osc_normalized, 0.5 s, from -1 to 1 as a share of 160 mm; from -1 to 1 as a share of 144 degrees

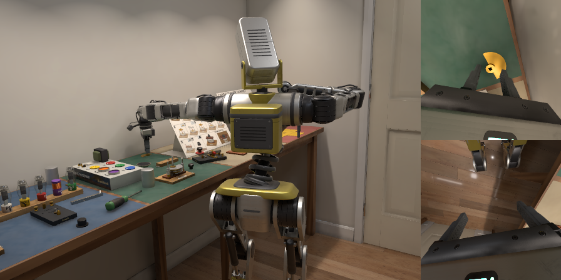R 284 -50 148, 0 0 -100, -14 99 0, 110. L 355 689 30, -1 0 -100, 81 58 -1, 42. Base. Camera -1381 -289 501, 92 33 -21, 33 -94 -4

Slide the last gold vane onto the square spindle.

[0.000, 0.000, 0.000, 0.000, 0.000, 0.000, -1.00, 0.000, -0.002, -0.085, 0.000, 0.000, 0.000, 0.68, 0.000, 0.000, 0.000]
